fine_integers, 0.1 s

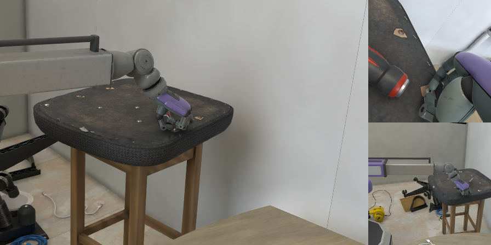R 554 725 195, -4 8 -100, 92 38 0, 0, tips 17 37 103, 20 57 103, 7 33 76, -8 29 69, -17 31 61. Camera 964 -712 783, -24 90 -35, 96 28 7
55395,72544,19467,-17005,-25490,-716,0,1722,3742,10325,1965,5707,10301,694,3286,7590,-791,2930,6895,-1687,3090,6061

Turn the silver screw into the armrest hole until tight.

55207,72507,19279,-21866,-20779,-1914,0,1822,3942,10225,2065,5207,10101,695,3363,7739,-891,2930,6895,-1687,3090,6361
